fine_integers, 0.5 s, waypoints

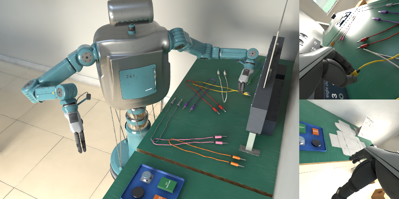R 439 -342 235, 0 0 -100, 100 0 0, 96, tips 15 -12 123, 21 106 124, 4 106 125. L 184 624 79, 7 2 -100, -68 73 -4, 8, tips 15 -34 125, 21 -56 126, 5 -56 125. Base. Camera 1348 -268 1114, -76 20 -62, 29 96 -4
43897,-34156,23498,22226,22154,-48,9600,1505,-1201,12308,2121,10564,12425,405,10633,12533,18384,62353,7950,-11311,28499,-143,762,1456,-3364,12450,2064,-5602,12559,468,-5650,12493,0,0,0

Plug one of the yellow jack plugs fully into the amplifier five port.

43829,-34184,23462,22196,22171,-58,9600,1500,-1198,12309,2123,10560,12426,403,10630,12534,25402,57927,5550,-12277,27996,-249,0,1696,-5273,11821,2016,-4439,12117,484,-5040,12198,-27,20,2
